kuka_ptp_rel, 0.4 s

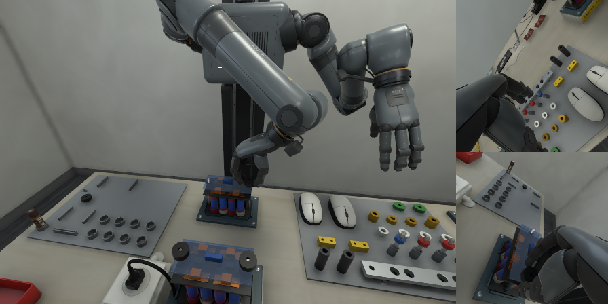R joints 106 5 -121 58 -57 92 -14, 476 40 859, 0 0 -100, -31 -95 0, 24, tips 17 26 124, 25 67 124, 6 66 124, -13 40 67. L joints -2 38 2 139 25 -103 10, 438 346 945, -13 27 -96, -98 11 16, 96, tips 17 13 122, 29 -106 123, 6 -107 125, -18 -107 121. Torso joints 636. Base. Camera 885 39 1190, -85 -10 -52, -11 99 -2

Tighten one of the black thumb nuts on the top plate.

R: PTP_REL {A1 -0.66, A2 0.11, A3 0.08, A4 -0.90, A5 1.10, A6 0.68, A7 1.79}
R: GRIP(22.6)
R: SET_thumb({thumb_x 0.1, thumb_y -1.4, thumb_z 0.1})
R: SET_index({index_x -0.5, index_y -0.5, index_z 0.1})
R: SET_middle({middle_x 0.0, middle_y -2.3, middle_z 0.5})
L: PTP_REL {A1 0.01, A2 0.00, A3 0.03, A4 -0.06, A5 0.03, A6 0.03, A7 -0.03}
